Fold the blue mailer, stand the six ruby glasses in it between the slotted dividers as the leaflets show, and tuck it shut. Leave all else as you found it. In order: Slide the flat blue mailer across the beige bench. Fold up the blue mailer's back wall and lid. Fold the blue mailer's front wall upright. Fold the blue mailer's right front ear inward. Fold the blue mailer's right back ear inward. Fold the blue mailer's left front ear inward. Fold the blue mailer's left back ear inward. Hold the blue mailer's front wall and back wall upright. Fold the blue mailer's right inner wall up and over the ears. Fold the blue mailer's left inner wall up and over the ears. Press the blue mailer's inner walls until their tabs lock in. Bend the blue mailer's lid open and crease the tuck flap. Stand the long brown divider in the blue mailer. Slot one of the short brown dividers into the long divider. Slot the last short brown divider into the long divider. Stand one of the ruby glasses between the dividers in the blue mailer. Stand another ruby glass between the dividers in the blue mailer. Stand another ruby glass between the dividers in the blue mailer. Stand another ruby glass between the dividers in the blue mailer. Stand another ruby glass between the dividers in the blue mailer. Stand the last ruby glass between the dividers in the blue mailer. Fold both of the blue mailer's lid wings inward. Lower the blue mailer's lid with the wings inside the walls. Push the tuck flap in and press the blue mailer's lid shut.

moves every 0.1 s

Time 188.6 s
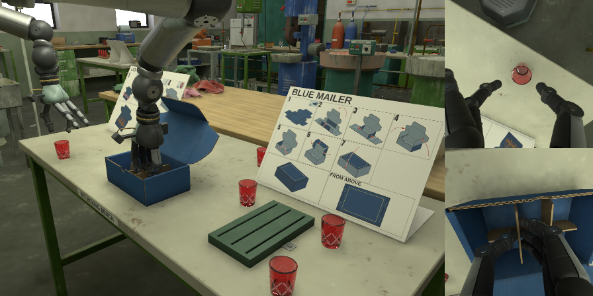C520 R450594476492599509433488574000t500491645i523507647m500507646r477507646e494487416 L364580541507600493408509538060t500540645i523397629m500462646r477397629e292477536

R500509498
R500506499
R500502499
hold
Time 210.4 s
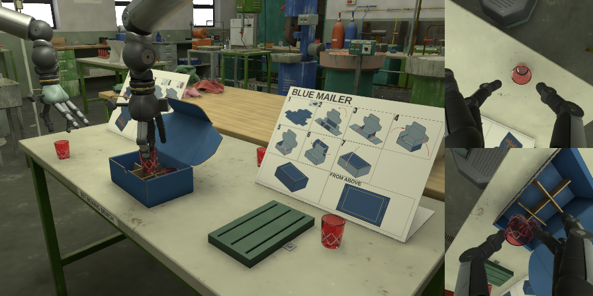C520 R454574465501600503502497600041t500470645i523578645m500528646r477578645e497474411 L364580541507600493408509538060t500540645i523397629m500462646r477397629e292477536

R501534499
R500535498
R500531498e497518504
R500521499
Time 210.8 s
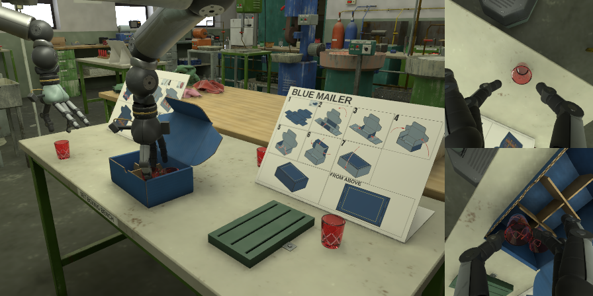C520 R454590465500600503502497600041t500470645i523578645m500528646r477578645e496483413 L364580541507600493408509538060t500540645i523397629m500462646r477397629e292477536

R500512499
R499505499
R500501498
hold
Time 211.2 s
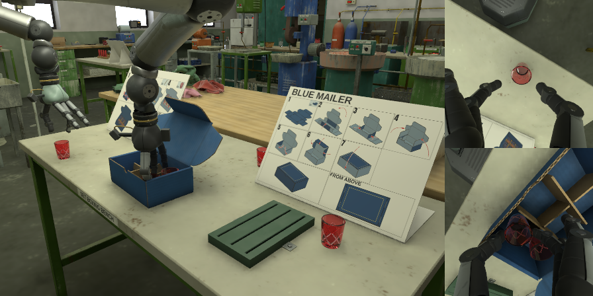C520 R454593465500600504502496600041t500470645i523578645m500528646r477578645e496485413 L364580541507600493408509538060t500540645i523397629m500462646r477397629e292477536

hold
Rt500505499m500492498
Rt500499500m500499500
Rm500501500
Rt500499500
Rt500499500m500501500
Rt500498500
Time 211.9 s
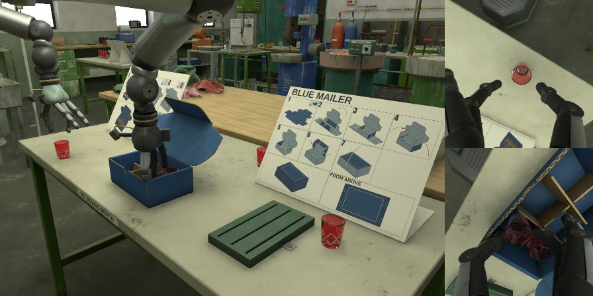C520 R454593465501600503502497600044t500469645i523578645m500531646r477578645e496485413 L364580541507600493408509538060t500540645i523397629m500462646r477397629e292477536

Rt500495500m500503500
Rt500495500
Rt500495500m500502500
Rt500496500
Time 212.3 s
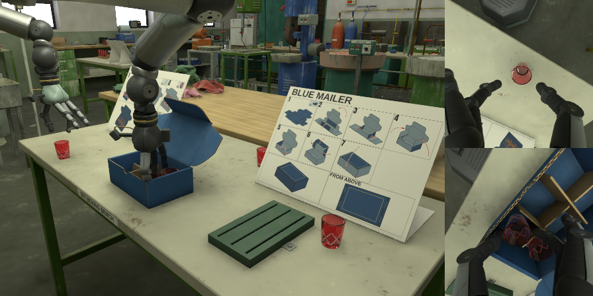C520 R454593465500600503502497600050t500465645i523578645m500533646r477578645e496485413 L364580541507600493408509538060t500540645i523397629m500462646r477397629e292477536

R500494498t500496500
R500483498t500497500
R500470499t500499500i500502499r500502499
R501460498t500501500i500513493r500512494
